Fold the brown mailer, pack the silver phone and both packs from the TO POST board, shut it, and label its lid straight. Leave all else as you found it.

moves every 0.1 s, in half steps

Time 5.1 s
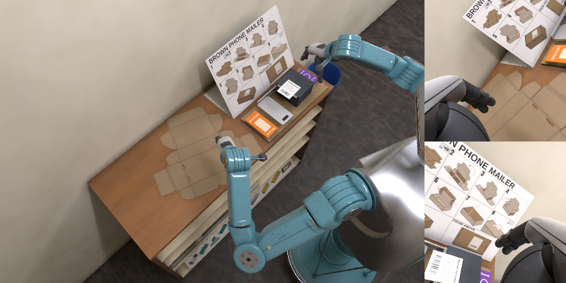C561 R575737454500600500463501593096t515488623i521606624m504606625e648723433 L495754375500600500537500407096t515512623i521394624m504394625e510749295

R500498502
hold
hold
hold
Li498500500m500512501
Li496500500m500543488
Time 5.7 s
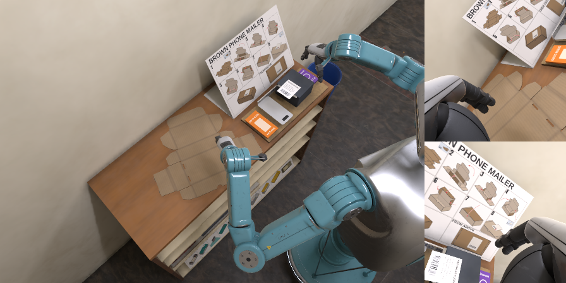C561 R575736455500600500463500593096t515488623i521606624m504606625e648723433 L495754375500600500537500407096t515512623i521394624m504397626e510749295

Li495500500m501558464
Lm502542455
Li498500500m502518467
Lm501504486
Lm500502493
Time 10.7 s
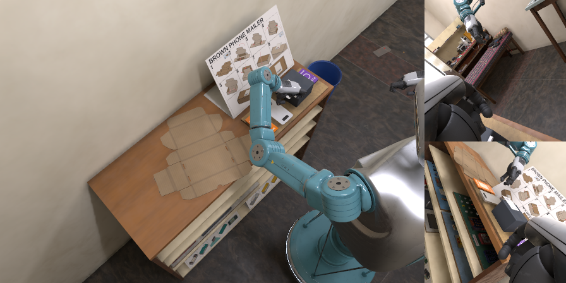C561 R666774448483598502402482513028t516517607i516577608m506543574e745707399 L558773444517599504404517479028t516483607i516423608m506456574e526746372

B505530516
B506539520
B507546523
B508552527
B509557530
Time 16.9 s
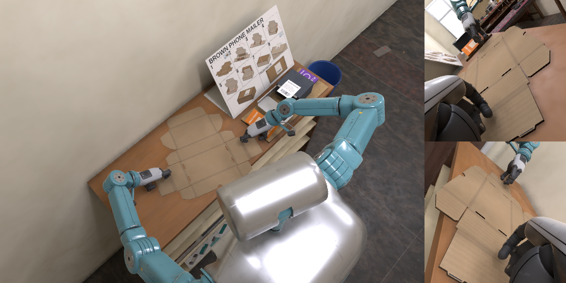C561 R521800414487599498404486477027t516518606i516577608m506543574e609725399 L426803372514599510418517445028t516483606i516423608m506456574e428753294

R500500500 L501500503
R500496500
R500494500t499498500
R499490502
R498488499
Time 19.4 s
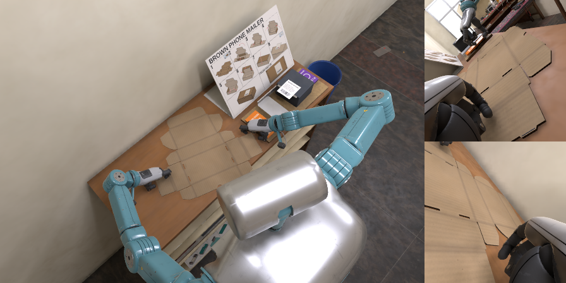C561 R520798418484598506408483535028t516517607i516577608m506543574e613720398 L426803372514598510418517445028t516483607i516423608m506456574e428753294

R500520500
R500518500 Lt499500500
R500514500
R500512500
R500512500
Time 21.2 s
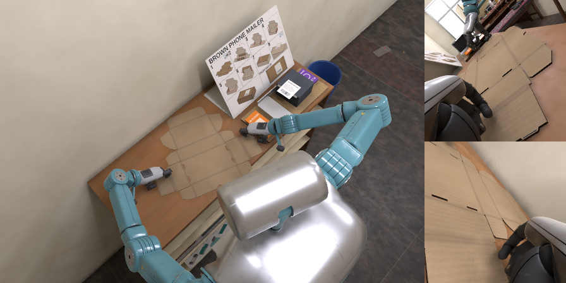C561 R520803418484599506408483536028t516517606i516577608m506543574e612725397 L427803373514599509418517446028t516483606i516423608m506456574e429753295

R491502496 L510500502
R493502497 L508502502
L509502504t500499500
R492502498 L508502502
R491502496t503501500 L507502494501498498500
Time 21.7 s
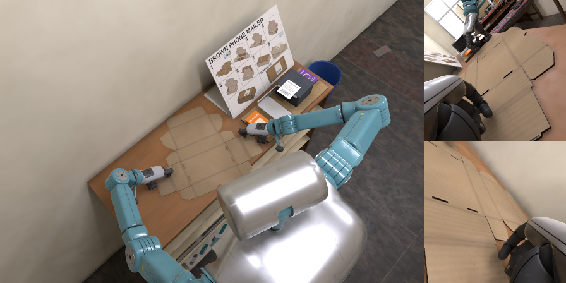C561 R519803417485599506408483535029t514516607i516577608m506543574e612725397 L428803373514599509418517446029t516484607i516423608m506456574e429753295

R487502494499498502500 L504502486501496498500t500498499
R483502490499494502500t504501500 L501502478500494500500
R478502485499486502500t505501500 L501502470500492500500t501497499
R474502479499478502500 L502502463501492498500
R472502476499472502500t505501500 L501502456499492497500
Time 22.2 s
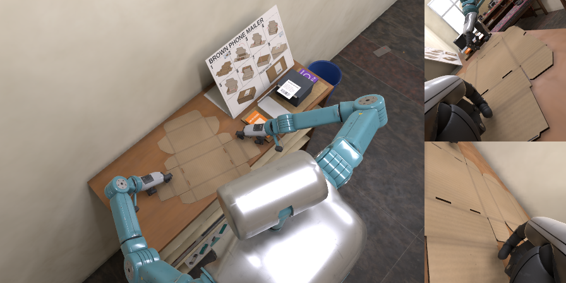C561 R516803415484599505405484526029t514517607i516577608m506543574e610726398 L427803366513599510421516441029t515484607i516423608m506456574e427758285

R468502474499472502500t506501499 L501502452499490497500
R466502473499470502500t506502499 L501502447501488498500
R465502470499470502500t506502499 L500502445501486498500t502497498
R464502470498470504500t506502499 L501502443501486498500
R463502467498468504500 L503500442501488498500
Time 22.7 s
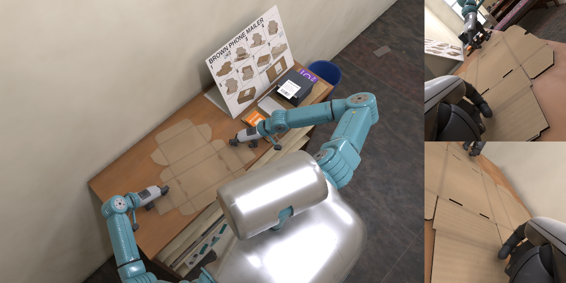C561 R509803409484599500401484499029t516517607i516577608m506543574e605728402 L426803352511599512428516433028t516483607i516423608m506456574e426764267

R463502467499468502500 L505500443501488498500
R463502467497470501500 L504500444499488497500e502502430
R464502468497470501500t504503499 L504500449499488497500e502498435
R466502469499470502500 L504500453501488498500
R470502470498472504500 L504500458501490498500t500497498
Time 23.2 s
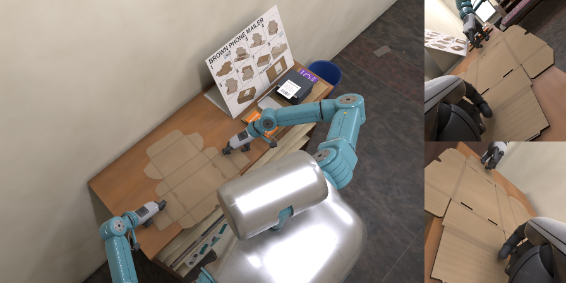C561 R502803402485599496406484471029t518516607i516577608m506543574e597734404 L425803337510599513436516425028t517483607i516423608m506456574e427764249

R472502471498472504500 L506500463501492498500
R477502474497474501500t502503498 L505500471501492498500
R481502475497476501500t501504498 L506500478501494498500
R485502480499478502500 L507500486501496498500
R488502483499482502500t500504499 L508500493501496498500
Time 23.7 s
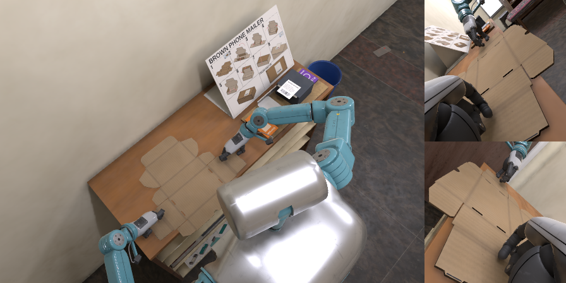C561 R498803397486599492415484450028t518517606i516577608m506543574e591738406 L425803329510599514440517422028t516482606i516423608m506456574e428763240

R490502489497488501500 Lt500498499
R492500489t499503499
R491500491t499503498 L508498506
R491496491 L506494505
R492494494t499504498 L506494505
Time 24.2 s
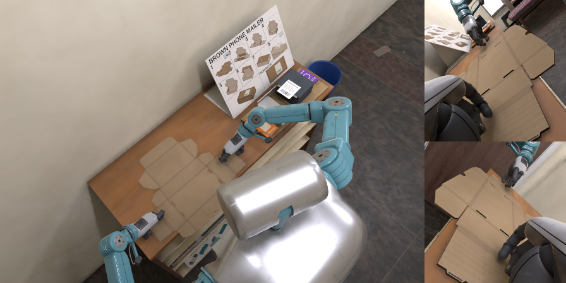C561 R498803396487599491418484446028t517517607i516577608m506543574e589739406 L425803328510599514441517421029t516483607i516423608m506456574e428763239

R492492494 L508492506t500497498
R492490494 L508490506
R493488492 L508488506
R491486491 L508488506t501497497
R491484491 L510486507
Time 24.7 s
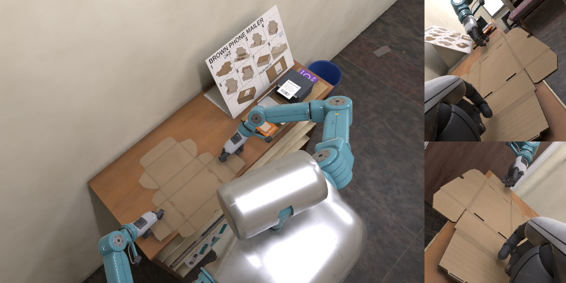C561 R497801396486599491418483446028t516517607i516577608m506543574e589738406 L425800328510599514441517421029t516483607i516423608m506456574e428762239

R489482490 L511484510
R488480488 L513482510t501497498
R486478487 L516480512
R484478483t500503498 L517480515
R482482483t500503498 L519482516
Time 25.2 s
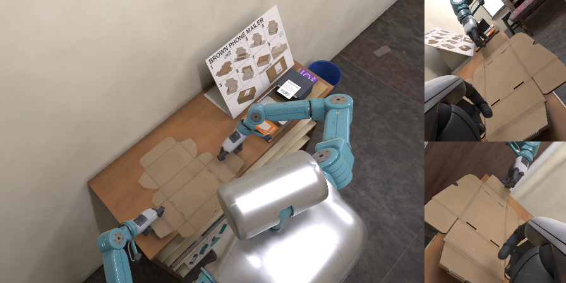C561 R496795395486599491417483446027t516518606i516577608m506543574e589736407 L426795330509599514441517421027t516482606i516423608m506456574e426761240

R481486480 L520486518
R481488480 L520490518
R482492483t500501499 L517494515
R491494491 L508494506t500500499
R500488500t500498500 L500488500t500502500
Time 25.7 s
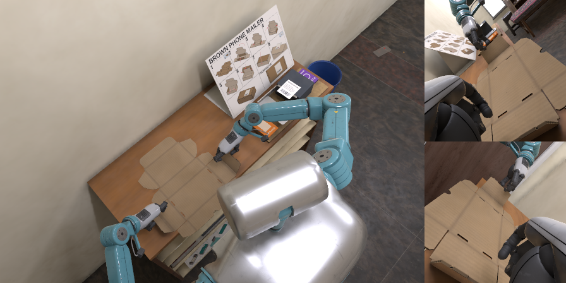C561 R493791392486599491417483446025t516520605i516577608m506543574e587736408 L429791333510599514441517421025t517480605i516423608m506456574e426761242

R503464504 L497464496
R502442501t500497501 L499444497t500503501
R500458500 L500458500
R500484500
L500498500
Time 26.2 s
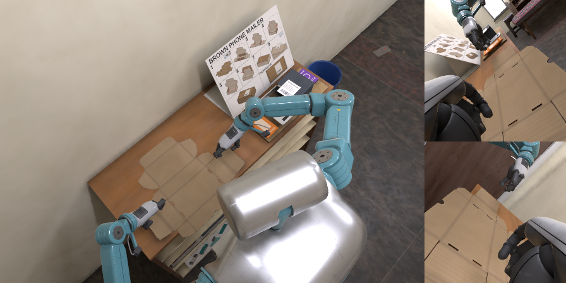C561 R493783392486599490417483446028t516518606i516577608m506543574e589732408 L429782332510598514441517421028t517482606i516423608m506456574e423759242

hold
L500500500
Rt504502501i500503501m500500501
Rt526515504i500519507m499499515
Rt546535497i502539506m498529545
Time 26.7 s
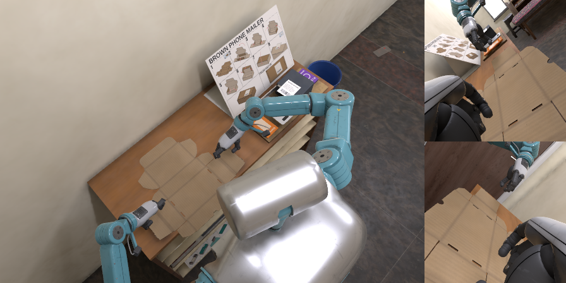C561 R493783392486598490417483446026t533525610i516590614m506542586e589732408 L429782332510598514441517421028t517482606i516423608m506456574e423759242

Rt547553483i508554492m498582543
Rt524561470i509541485m499601511
Rt495553469i508521487m500573484
Rt484533481i504508492
Rt489513493i501500500m500507495
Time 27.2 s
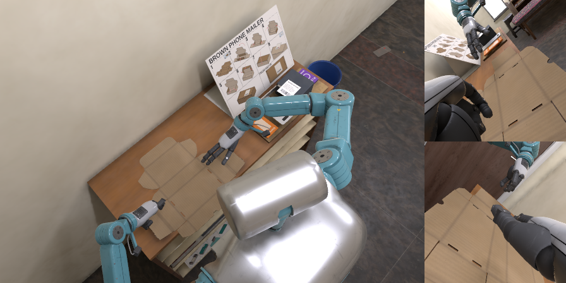C561 R493783392486598490417483446028t561601575i526640600m504647608e589732408 L429782332510598514441517421028t517482606i516423608m506456574e423759242

Rt495495505i494478518m500480512
Rt493478512i491446529m500432515
Rt483465511i493422521m501405482
Rt471457501i498432506m502426454
Rt473466494i501462497m502468456
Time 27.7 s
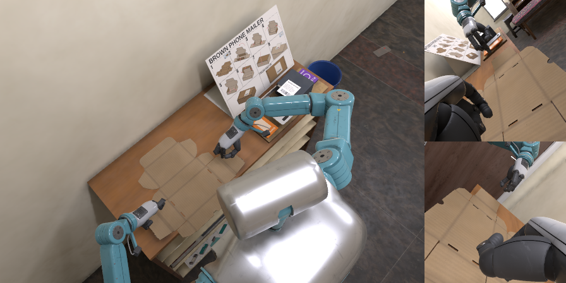C561 R493783392486598490418483446000t536561586i517557627m505546587e589732408 L429782332510598514441517421028t517482606i516423608m506456574e423759242

Rt482478496
Rt490489497i500496499m500499494
Rt494497497i500497499m500499497
R500502491496506498500t497499497 L487498518504498495500t500501501i500499500
R502506477486514491500m500500499 L464496552514494489500
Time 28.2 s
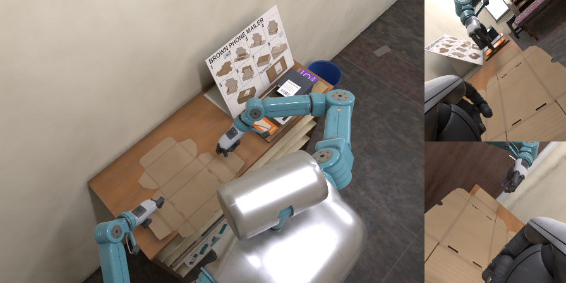C561 R493783390487598488416482449000t522545582i518548625m506543574e589732408 L427782335512598517442521421028t517483607i516423608m506456574e423759243

R505510467480522486500t499499498 L448494577522492486500
R505508462477524487500 L444492586525490485500
R505508461477524487500 L445492584525490485500
R505510461477524487500 L445492584525490485500
R505510461477524487500 L445498584527488486500
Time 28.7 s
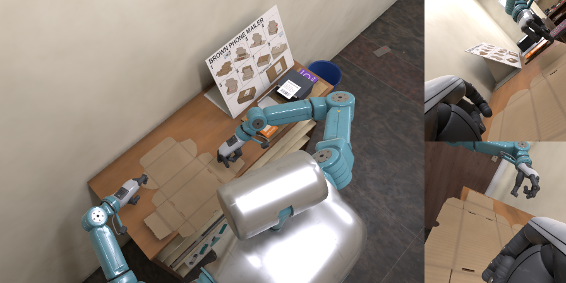C561 R495785380494595470405486472000t521544580i518548624m506543574e590734408 L413780358524589539454545424029t516483607i516422608m506456574e423761262

R506508463478524485500 L450504587527486486500
R507508461478524485500 L458514589526484488500
R507510461477524487500 L464524591527482489500
R504512464478522490500 L471530584525484490500
R500516467482518491500 L479528572521486492500
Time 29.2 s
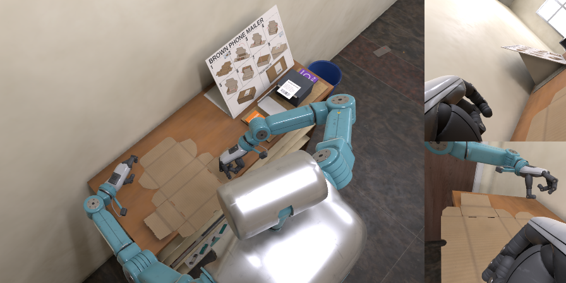C561 R496788369497588453400494495000t521544580i518548624m506543574e591736406 L404784382528574561470567432029t516483607i516422608m506456574e427759284

R495518469485516495500 L481524564518486495500
R492524465484518497500 L489526552513488495500
R487532456479522497500 L504530539
R486538449477524498500 L510526525
R486538449475526497500 L508514511
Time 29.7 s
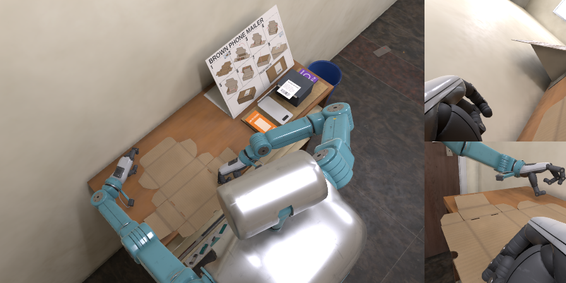C561 R493795358490579439401498514000t521544580i518548624m506543574e590743403 L404790393526568569476573436029t516483607i516422608m506456574e428746301

R489530457480520500500
R493516477489510499500
hold
hold
hold
R502506501
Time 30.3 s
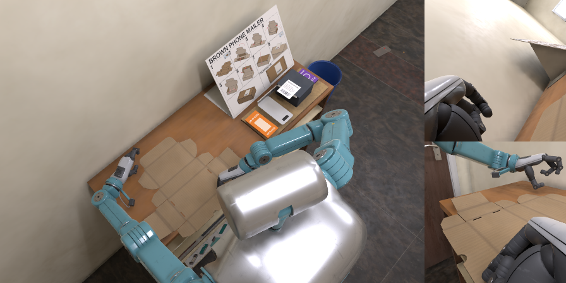C561 R491798353486574434402500521000t521544580i518548624m506543574e590748400 L404790393526568568476573436029t516483607i516422608m506456574e428745302

R502512501e496498503
R500512500
R499508502
R500506500 L500500500
R500508500i500499500
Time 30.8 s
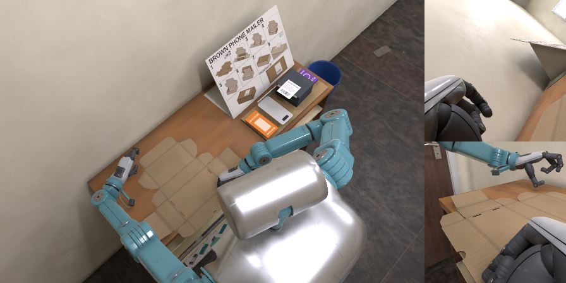C561 R492800353486574434402500521000t521544580i518547624m506543574e590748400 L404790393526568568476573436029t516483607i516422608m506456574e428745302

R500508500
R502508501i499501500
R502508501
R502508501
hold
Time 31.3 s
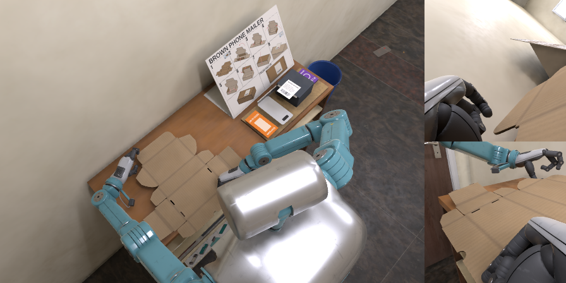C561 R492802353486574434402500521000t521544580i518545624m506543574e590749400 L404790393526568568476573436029t516483607i516422608m506456574e428745302

hold
Ri499503501
hold
Ri499504501
Ri499504501
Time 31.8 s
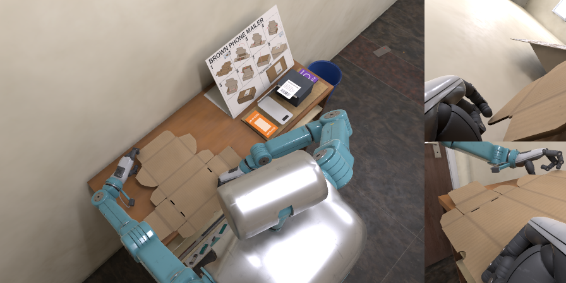C561 R492802353486574434402500521000t521544580i518546624m506543574e590749400 L404790393526568568476573436029t516483607i516422608m506456574e428745302

hold
L502496505e507520490
Ri499505502 L508490511e513536482
L515492511e515530487
Ri499506502 L516496514
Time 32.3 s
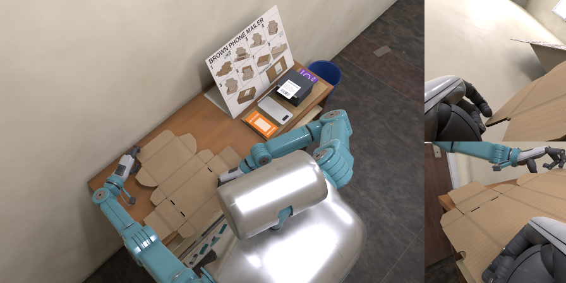C561 R492802353486574434402500521000t521544580i517547624m506543574e590749400 L405789395526569568476573436029t516483607i516422608m506456574e430750300

L517500515
R498502499i499504501 L515500516
Ri499504501 L515502516
Ri499503501 L514500513
Ri499506502 L509498509
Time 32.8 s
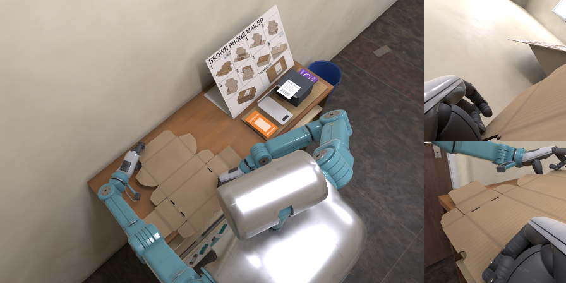C561 R492802353486574434402500521000t521544580i517548624m506543574e590749400 L410789398526568568476573436029t516483607i516422608m506456574e432750302

Ri499505502
R500496500i499503501
R500492500
R500486500
R499480502500502500500
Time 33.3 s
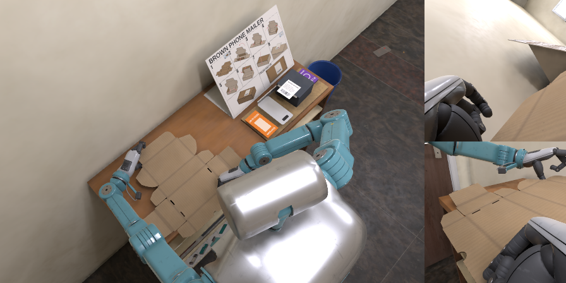C561 R492801353486574434402500521000t521544580i517551625m506543574e590749400 L410789399526568568476573436029t516483607i516422608m506456574e432751302

R496480509496516503500i500498499
R494484517491530505500
R492484521488536506500i500498499
R492486523488536506500
R490486522488536506500
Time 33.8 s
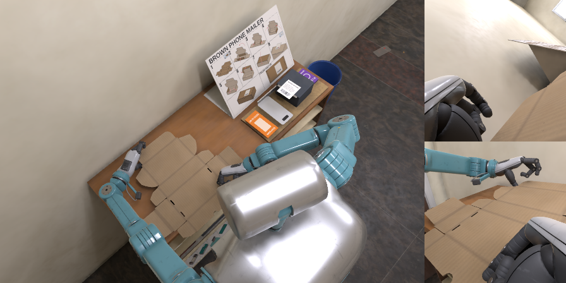C561 R490796358468569435410499544000t521544580i517548624m506543574e597751394 L410789399526568568476573436029t516483607i516422608m506456574e432751302

R489488519488536506500
R483494508490538506500
R477500498494538508500
R472502493494538508500
R470504493494540508500
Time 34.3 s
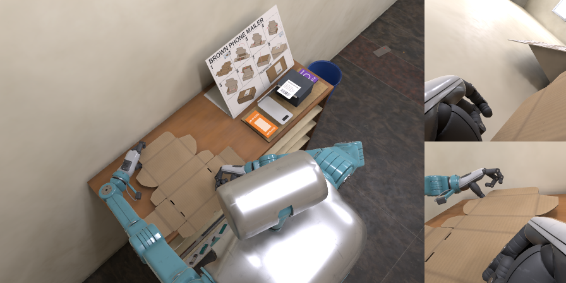C561 R483794360443561445430499571000t521544580i517548624m506543574e601765375 L410789399526568568476573436029t516483607i516422608m506456574e432751302

R469506492497540507500
R469506490497540507500
R469504490497538507500
R469504490495538506500
R469504490495538506500e452516367
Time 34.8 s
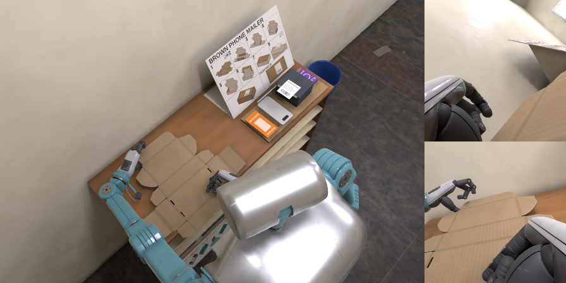C561 R475795359423554466459499591000t521544580i517548624m506544574e593778340 L410789399526568568476573436029t516483607i516422608m506456574e432751302

R471506491497536507500e454506387
R479512492497526505500e467500429
R488518497498514504500e483498465 L500502500
R496520498e495500491
R498518499e500502504
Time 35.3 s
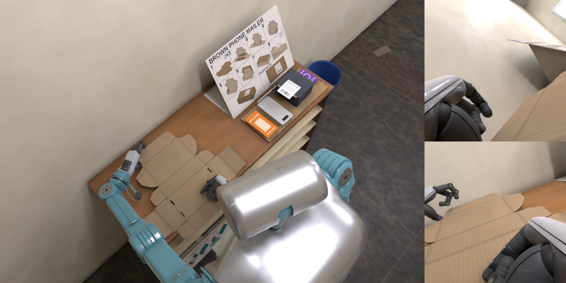C561 R470798358416550481478500598000t521544580i517548624m506544574e586779324 L410789399526568568476573436029t516483607i516422608m506456574e432750302

R500514500e502500505
R500514500i499503501 Lt499501500
R500514500 Lt499501499
R500514500 Lt499500499
hold
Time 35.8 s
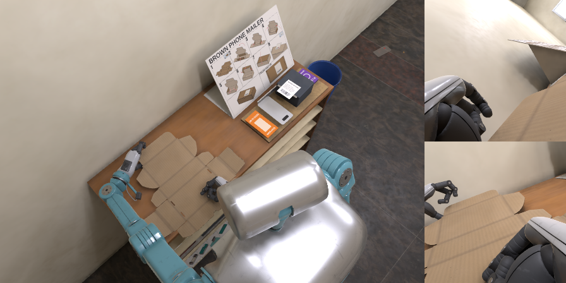C561 R470800358415549481478500598000t521544580i517548624m506543574e586779324 L410789399526568568476573436030t516484607i516422608m506456574e432750302

hold
R501510498i500502501
hold
Ri500501500
Ri500500499 L500490500
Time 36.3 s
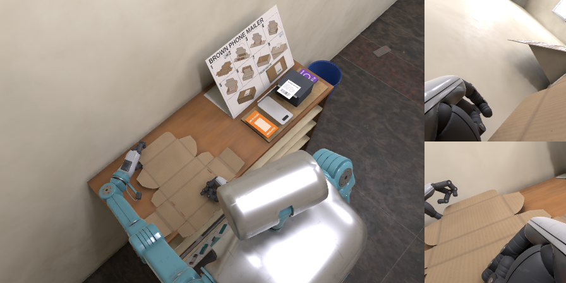C561 R470801358415549481478500598000t521544580i518547624m506544574e586779324 L410789399526568568476573436030t516484607i516422608m506456574e432750302

Ri500497499 L503470499500502500500
Ri499499500 L508454497500506500500
L510440494500510500500
Ri500499499 L515434487500516500500
L521430479500518500500
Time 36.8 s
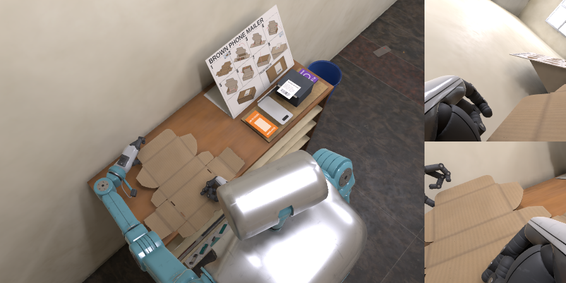C561 R470800358415549481478500598000t521544580i518545623m506544574e586779324 L413775397531569566470573438030t515484607i516422608m506456574e432754297

Ri500499499 L528432473501520498500e483506474
Ri499501500 L533438467501520498500
Ri499500500 L536442462500522500500
Ri500498500 L540446457500522500500
Ri500499500 L544452454501520498500t501500500
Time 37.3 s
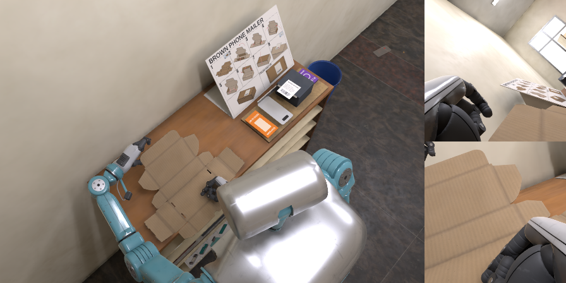C561 R470800358415549481478500598000t521544580i518544623m506543574e586779324 L423759386543569559459573445030t515484607i516422608m506456574e428757290

Ri500497499 L547458452501520498500
L548464450499522497500
L549472448494522495500
Ri500501500 L552480447491518491500
L552488445490512489500
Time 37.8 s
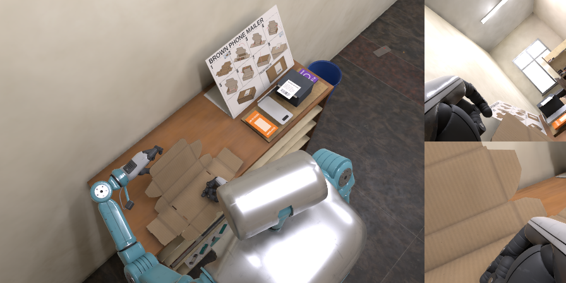C561 R470801358415549481478500598000t521544580i519539620m506544574e586779324 L436752372555569548453572449030t515484607i516422608m506456574e428761282

Ri499503501 L552498445490508489500
L552512447490504489500
L545528451492502489500
L538544458493502492500t502500500
L528558469
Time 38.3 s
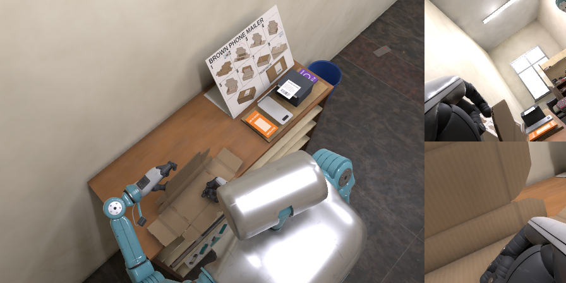C561 R470801358415550481478500598000t521544580i519539620m506544574e586779324 L448758359561568541458572445029t516484607i516422608m506456574e433769270

L521566479499500497500
L516572485
L509574491
L504572497
L499568502t500501500
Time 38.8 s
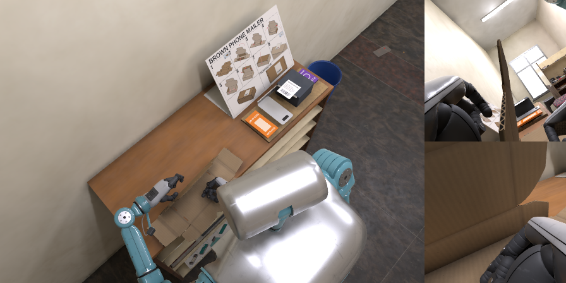C561 R470801358415550481478500598000t521544580i519539620m506543574e586779324 L451776356562567541458572445029t517483607i516422608m506456574e440774264

L496560505
L492550507
L491538509
L490526511
L486510516
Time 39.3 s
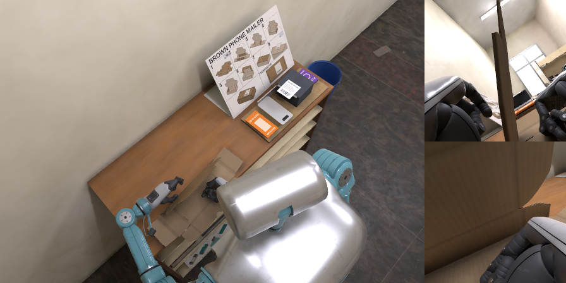C561 R470801358415550481478500598000t521544580i519539620m506544574e586779324 L449787359562567541458572445029t516483607i516422608m506456574e442775267

L476498526501500503500
L470494535504498506500
L468500536509494509500
L469508534514486513500
L469514532516476517500
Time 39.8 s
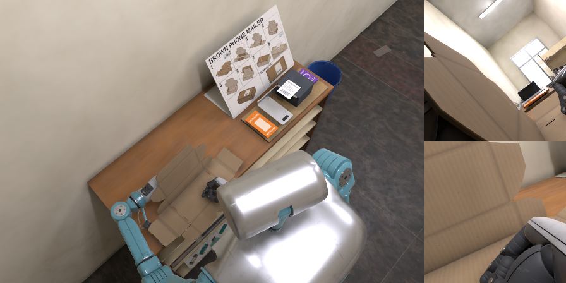C561 R470801358415550481478500598000t521544580i519539620m506544574e586779324 L441787368554568550456573448030t517484607i516422608m506456574e439772274

L477514525513478515500
L489508510506488507500
hold
hold
L471500506493508492500
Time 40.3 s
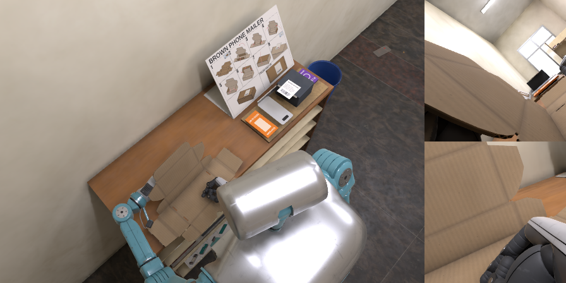C561 R470801358415549481478500598000t521544580i519539620m506544574e586779324 L438789370547568556457573447030t517484607i516422608m506456574e441773273

L442498506485516484500
R501496503 L428492488t499500500
R501488503501498498500 L431488463496500498500
R498482504503486495500 L431484441504492506500e471492453
R496482509505474489500i499503502 L433482431508486511500e479502432
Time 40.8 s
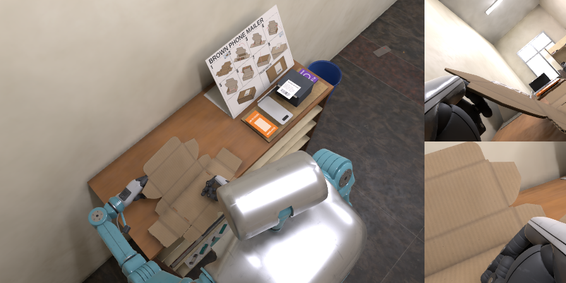C561 R470799358418552476472500596000t521544580i518542622m506544574e587779329 L420786362551569552458573445030t516484607i516422608m506456574e430765277

R494484513506466487500i499503502 L444486431508482511500
R495482511507466486500i499503501 L460486435507478508500
R496484509507466486500i499503501 L486488440505472504500
R494486508509466486500i500502501 L508488446502466501500
R496490509510466487500i500502501 L524490449500466500500
